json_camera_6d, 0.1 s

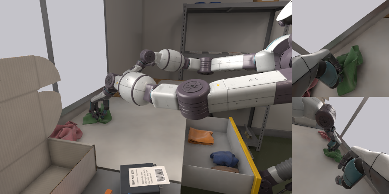R -103 -40 1185, -7 96 29, -93 5 -37, 26, tips 22 35 153, 30 81 154, 6 81 154. L -260 112 1069, -1 95 31, 94 12 -31, 0, tips 23 -52 150, 30 -71 153, 6 -74 153. Base. Camera 1273, 1 -95 -31
{"right": {"position": [-0.103, -0.040, 1.185], "rotation": [0.362, 0.293, -0.885, -0.930, 0.046, -0.365], "gripper": 0.026, "thumb": [0.022, 0.035, 0.153], "index": [0.030, 0.081, 0.154], "middle": [0.006, 0.081, 0.154]}, "left": {"position": [-0.260, 0.112, 1.069], "rotation": [0.331, -0.290, 0.898, 0.944, 0.116, -0.310], "gripper": 0.000, "thumb": [0.023, -0.052, 0.150], "index": [0.030, -0.071, 0.153], "middle": [0.006, -0.074, 0.153]}, "base": [0.000, 0.000, 0.000]}

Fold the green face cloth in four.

{"right": {"position": [-0.104, -0.040, 1.185], "rotation": [0.362, 0.293, -0.885, -0.930, 0.046, -0.365], "gripper": 0.026, "thumb": [0.022, 0.035, 0.153], "index": [0.030, 0.082, 0.155], "middle": [0.006, 0.082, 0.154]}, "left": {"position": [-0.259, 0.113, 1.070], "rotation": [0.331, -0.290, 0.898, 0.944, 0.114, -0.311], "gripper": 0.000, "thumb": [0.025, -0.067, 0.144], "index": [0.029, -0.058, 0.148], "middle": [0.007, -0.067, 0.151]}, "base": [0.000, 0.000, 0.000]}
